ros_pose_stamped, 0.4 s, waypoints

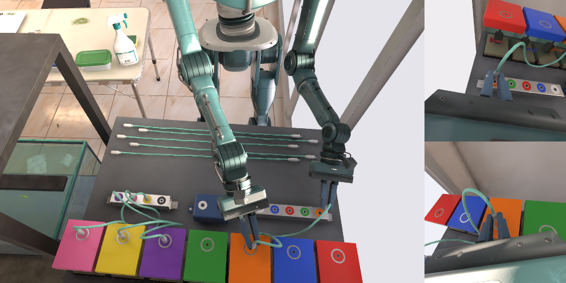R 745 -22 175, 79 23 -57, 27 -96 0, 10. L 628 215 79, 81 -13 -57, -17 -99 -1, 10. Base. Camera 907 -117 881, -53 1 -85, 3 100 -1
right_pose: {position: {x: 0.7451, y: -0.0224, z: 0.1751}, orientation: {x: -0.876, y: -0.122, z: -0.461, w: 0.065}}
right_gripper: {position: 0.0104}
left_pose: {position: {x: 0.6278, y: 0.2146, z: 0.0794}, orientation: {x: 0.882, y: -0.078, z: 0.463, w: 0.033}}
left_gripper: {position: 0.0104}
base: {forward: 0.0000, left: 0.0000, turn_left: 0.000}

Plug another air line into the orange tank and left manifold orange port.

right_pose: {position: {x: 0.7446, y: -0.0267, z: 0.1610}, orientation: {x: -0.877, y: -0.123, z: -0.460, w: 0.064}}
right_gripper: {position: 0.0000}
left_pose: {position: {x: 0.6287, y: 0.2085, z: 0.0636}, orientation: {x: 0.882, y: -0.078, z: 0.463, w: 0.034}}
left_gripper: {position: 0.0005}
base: {forward: -0.0001, left: -0.0003, turn_left: 0.000}
